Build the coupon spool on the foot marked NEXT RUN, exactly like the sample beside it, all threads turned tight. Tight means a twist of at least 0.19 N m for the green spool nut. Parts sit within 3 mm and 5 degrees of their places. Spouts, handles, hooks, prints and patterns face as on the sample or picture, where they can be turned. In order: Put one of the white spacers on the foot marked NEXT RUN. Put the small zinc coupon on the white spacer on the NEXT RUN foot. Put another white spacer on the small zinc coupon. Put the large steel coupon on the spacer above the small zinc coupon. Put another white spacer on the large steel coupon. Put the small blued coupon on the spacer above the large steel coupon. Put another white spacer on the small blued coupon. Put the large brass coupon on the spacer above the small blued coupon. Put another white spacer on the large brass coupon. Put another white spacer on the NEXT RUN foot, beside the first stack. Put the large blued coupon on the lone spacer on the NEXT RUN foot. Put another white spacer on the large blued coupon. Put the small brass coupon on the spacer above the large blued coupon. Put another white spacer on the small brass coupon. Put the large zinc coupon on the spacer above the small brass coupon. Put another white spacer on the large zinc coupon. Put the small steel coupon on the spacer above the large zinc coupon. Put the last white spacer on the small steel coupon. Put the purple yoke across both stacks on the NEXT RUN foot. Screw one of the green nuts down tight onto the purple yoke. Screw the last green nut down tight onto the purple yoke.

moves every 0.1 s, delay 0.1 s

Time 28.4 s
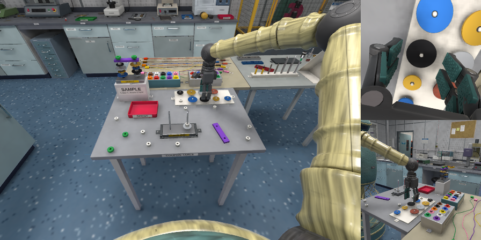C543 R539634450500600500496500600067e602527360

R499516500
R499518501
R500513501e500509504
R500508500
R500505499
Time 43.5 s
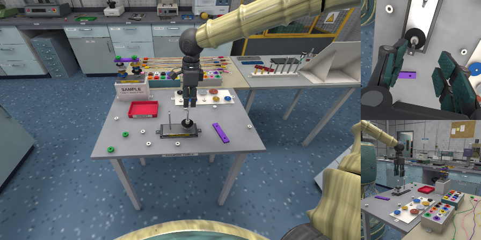C543 R514602395500600500496500600053e607497338

R538506536e519516502
R538512537e517517504
R537515535e514518505
R537515535e513518505
R537515535e511517505
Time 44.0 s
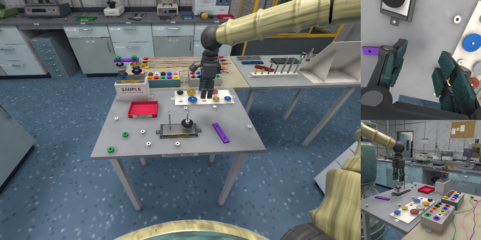C543 R534607414500600499496501600053e617506338

R537515535e510517506
R537514535e508517506
R537514535e506517507
R536515535e505518508
R537516535e503518509
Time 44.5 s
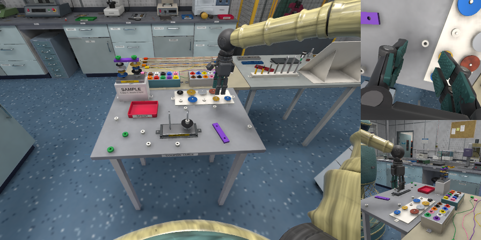C543 R555615432500600499496501600053e622516342

R536519535e502519510
R533522532e500519511
R528527527e498519512
R521530520e497519511
R511526512e498515508
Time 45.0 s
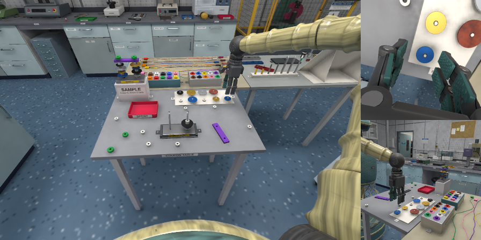C543 R573627449500600499496501600053e623527348

R504519505
R500508501
hold
hold
hold
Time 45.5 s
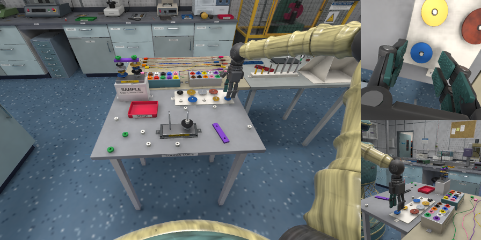C543 R575634451500600500496500600053e622531350

hold
hold
R499499499
hold
R499499499
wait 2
R499507500
R499515500
R499517501
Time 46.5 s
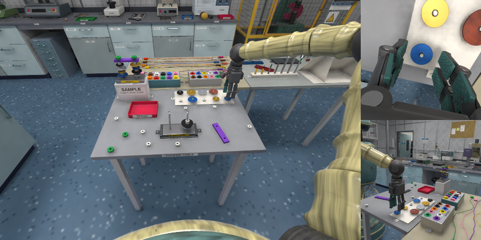C543 R575636451500600500496500600053e622531351

R499513500
R499508499
R499504499
R500501500
hold
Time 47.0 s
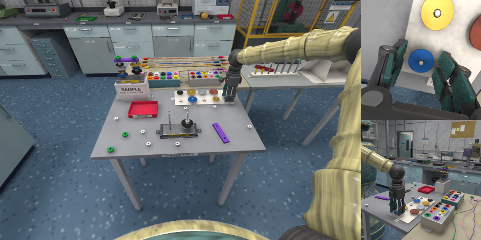C543 R574641451500600500496500600053e621534352

R500499500501500500479
hold
R499499499500500500500
hold
R500497500
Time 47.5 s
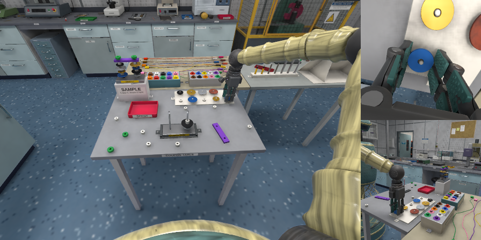C543 R574641451500600500496500600038e621534352

R500488500
R498476499500500500490
R494463494e504486491
R489456489e506482487
R482457481e504478486
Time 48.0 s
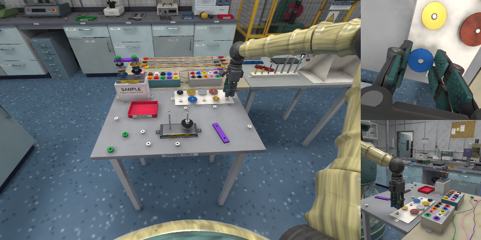C543 R573630450500600500496500600038e622530350

R474464474e503478486
R468474469
R465482466
R464489464
R463491463e497486493
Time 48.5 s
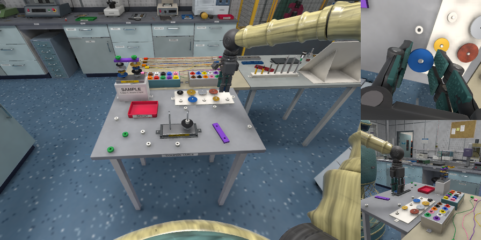C543 R558615435500600501496499600038e623518342

R463492463e496487494
R463492463e494486495
R462492463e491485496
R462492463e490485496
R462492463e488484496
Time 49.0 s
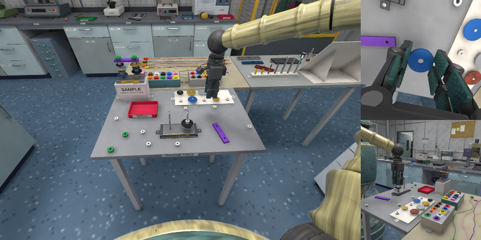C543 R538611415500600500496500600038e620510339

R463492463e486484497
R463493463e485484498
R464494464e483485499
R466499466e482487501
R470504470e482490503
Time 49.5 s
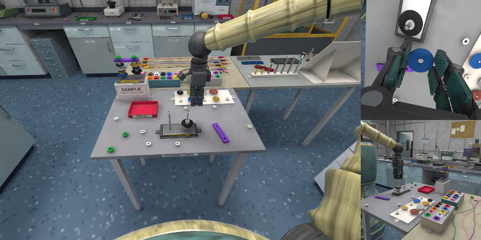C543 R519607396501600500496500600038e612501337

R479509480e487496504
R489511490
R496507496
hold
hold
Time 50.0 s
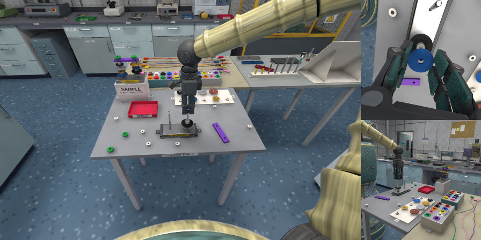C543 R511611389500600500496500600038e605498339

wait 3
R500500500
hold
R500500501
hold
hold
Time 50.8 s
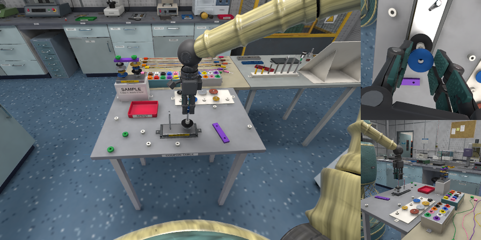C543 R511611389500600500496500600038e606498339

hold
R500500499
R500502500
R500503500
R500504500
R500504500
R500505500
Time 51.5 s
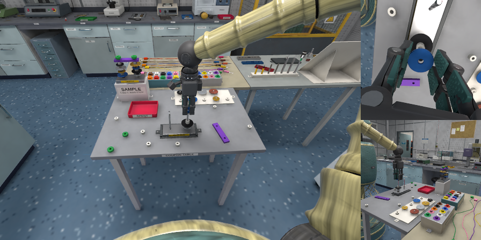C543 R511612389500600500496500600038e606498340

R500504499
hold
hold
hold
R500502500
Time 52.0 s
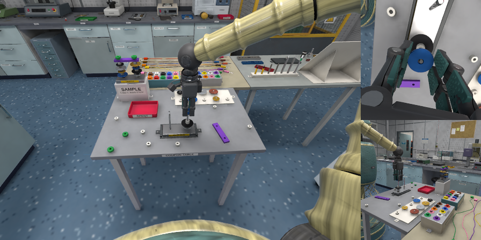C543 R511614389500600500496500600038e605499340

R500505500
R499510500
R499515500
R500521500e497508509
R500523499e497509510
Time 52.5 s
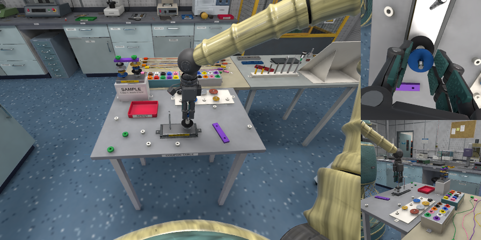C543 R511619389500600500496500600038e604500342

R500518499
R499512500500500500515
hold
R500501499
hold
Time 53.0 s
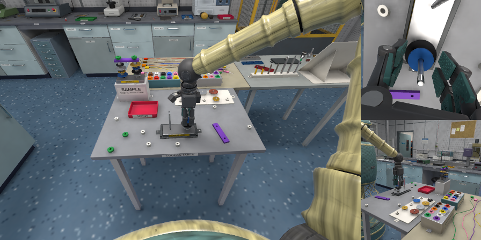C543 R511627389500600500496500600053e602503345

R500498500
R499489500
R501478500
R508466500e517492484
R517461500e526494479
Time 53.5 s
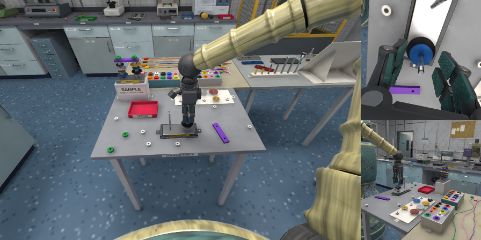C543 R512620389500600500496500600053e603501343

R532473502e535500477
R544489503500500500482e540507479
R550502503e542513480
R551509503e541517481
R551512503e539520481
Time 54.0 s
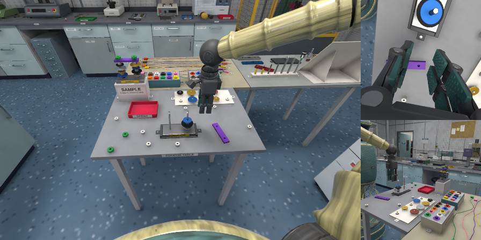C543 R532612390499600500496500600035e622503332

R551512503e538520480
R551512503e537522480
R551512503e536523479
R550513503e534525478
R550514503e532526478
